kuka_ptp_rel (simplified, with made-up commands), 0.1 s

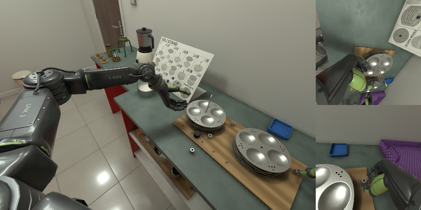R joints 62 83 -84 123 30 -67 125, 450 -407 49, 35 20 -91, 50 -87 0, 17, tips 15 25 124, 15 69 125, 6 44 75, -10 40 66, -21 39 59. L joints 89 44 -93 92 -71 47 -31, 568 66 165, 34 -92 -17, 6 -16 98, 36, tips 14 -22 124, 21 -72 125, 4 -72 125, -12 -72 122, -28 -74 110. Torso joints 432. Base. Camera 100 27 546, 68 25 -68, 34 -94 0

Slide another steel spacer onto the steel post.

R: PTP_REL {A1 -0.45, A2 -0.72, A3 -0.30, A4 -0.71, A5 -0.72, A6 0.26, A7 0.54}
R: GRIP(16.9)
L: GRIP(35.8)
